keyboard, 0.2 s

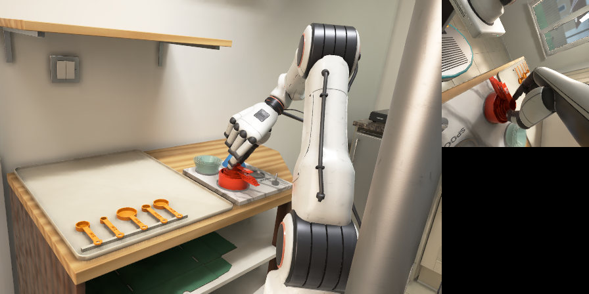R 80 353 986, -39 90 19, -51 -4 -86, 18, tips 22 39 176, 22 93 178, 9 63 91, -15 60 82, -31 59 74. Base. Camera 1328, 3 30 95, 100 -9 0

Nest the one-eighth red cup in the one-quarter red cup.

> thumb 0 -5 1 index 0 6 1
